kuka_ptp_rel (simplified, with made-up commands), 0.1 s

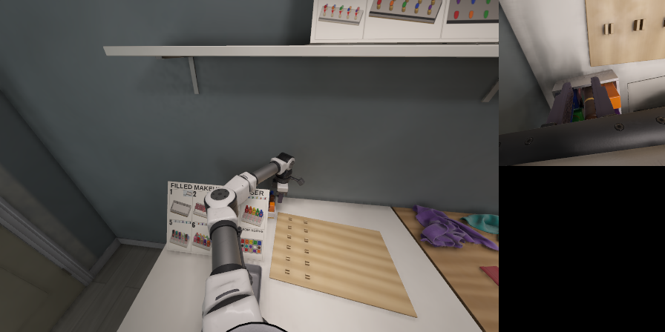R joints -26 83 90 66 96 87 51, 873 -84 93, -1 0 -100, -100 3 1, 27. Torso joints 682. Base. Camera 258 9 711, 82 8 -57, 10 -99 0

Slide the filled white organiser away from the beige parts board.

PTP_REL {A1 0.04, A2 -0.11, A3 0.08, A4 -0.16, A5 0.05, A6 -0.12, A7 0.11}
